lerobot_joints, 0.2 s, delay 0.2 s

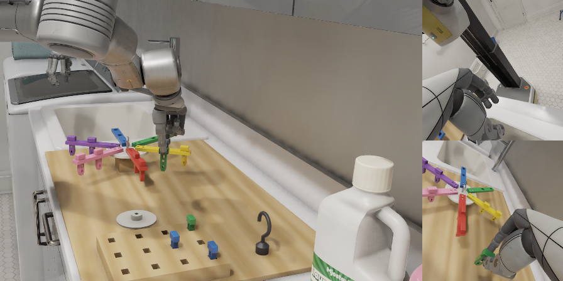R joints 73 78 -90 127 71 -33 18, 564 -222 153, -2 -1 -100, 58 81 -2, 2, tips 16 37 134, 18 61 135, 7 49 68, -11 46 61. L joints 84 92 -98 101 135 -87 -121, 444 486 186, 0 0 -100, 73 69 0, 38, tips 14 -23 134, 26 -77 136, 7 -77 136, -11 -43 71. Torso joints 888. Base. Camera 146 -1330 541, 42 86 -30, 90 -42 4
{"right_j1.pos": 73.1, "right_j2.pos": 77.9, "right_j3.pos": -89.6, "right_j4.pos": 126.7, "right_j5.pos": 70.8, "right_j6.pos": -32.9, "right_j7.pos": 18.4, "right_grip.pos": 2, "right_thumb_x.pos": 16.3, "right_thumb_y.pos": 36.6, "right_thumb_z.pos": 133.7, "right_index_x.pos": 17.8, "right_index_y.pos": 60.9, "right_index_z.pos": 134.8, "right_middle_x.pos": 7.2, "right_middle_y.pos": 48.9, "right_middle_z.pos": 67.9, "right_ring_x.pos": -10.7, "right_ring_y.pos": 45.7, "right_ring_z.pos": 60.8, "left_j1.pos": 83.8, "left_j2.pos": 91.9, "left_j3.pos": -97.9, "left_j4.pos": 101.5, "left_j5.pos": 135.2, "left_j6.pos": -87.0, "left_j7.pos": -121.3, "left_grip.pos": 36, "left_thumb_x.pos": 14.1, "left_thumb_y.pos": -23.5, "left_thumb_z.pos": 134.2, "left_index_x.pos": 26.1, "left_index_y.pos": -77.4, "left_index_z.pos": 135.6, "left_middle_x.pos": 7.1, "left_middle_y.pos": -77.4, "left_middle_z.pos": 135.5, "left_ring_x.pos": -11.0, "left_ring_y.pos": -43.3, "left_ring_z.pos": 71.2, "t1.pos": 888.2, "forward.pos": 0.0, "left.pos": 0.0, "turn_left.pos": 0.0}

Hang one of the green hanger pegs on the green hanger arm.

{"right_j1.pos": 67.5, "right_j2.pos": 63.3, "right_j3.pos": -81.2, "right_j4.pos": 127.2, "right_j5.pos": 41.2, "right_j6.pos": -57.6, "right_j7.pos": 68.1, "right_grip.pos": 0, "right_thumb_x.pos": 17.0, "right_thumb_y.pos": 46.2, "right_thumb_z.pos": 131.2, "right_index_x.pos": 19.2, "right_index_y.pos": 51.6, "right_index_z.pos": 131.5, "right_middle_x.pos": 7.1, "right_middle_y.pos": 48.9, "right_middle_z.pos": 67.7, "right_ring_x.pos": -10.7, "right_ring_y.pos": 45.0, "right_ring_z.pos": 61.1, "left_j1.pos": 83.8, "left_j2.pos": 91.9, "left_j3.pos": -98.0, "left_j4.pos": 101.4, "left_j5.pos": 135.2, "left_j6.pos": -87.0, "left_j7.pos": -121.3, "left_grip.pos": 36, "left_thumb_x.pos": 13.6, "left_thumb_y.pos": -23.4, "left_thumb_z.pos": 134.2, "left_index_x.pos": 26.1, "left_index_y.pos": -77.0, "left_index_z.pos": 135.6, "left_middle_x.pos": 7.1, "left_middle_y.pos": -76.7, "left_middle_z.pos": 135.5, "left_ring_x.pos": -11.0, "left_ring_y.pos": -43.3, "left_ring_z.pos": 71.3, "t1.pos": 888.0, "forward.pos": 0.1, "left.pos": 0.0, "turn_left.pos": 0.0}
